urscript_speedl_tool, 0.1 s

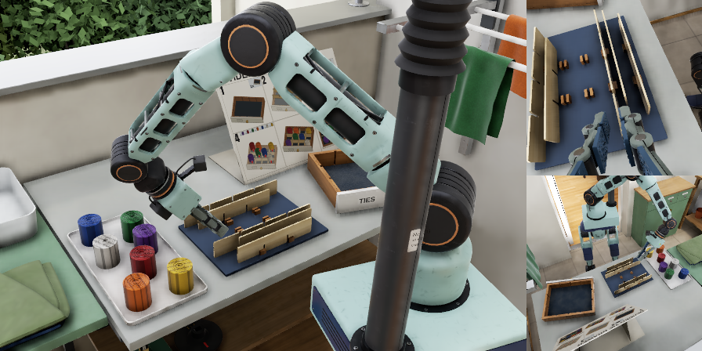R -94 726 1003, 50 78 36, 58 0 -81, 16. Base. Camera 816, 1 51 86, 100 -1 0

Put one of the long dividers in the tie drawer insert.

speedl(in_tool([0.001, 0.010, 0.077, -0.02, -0.04, -0.01]), a=5)
rq_move(226)
set_base([0.000, 0.000, 0.00])
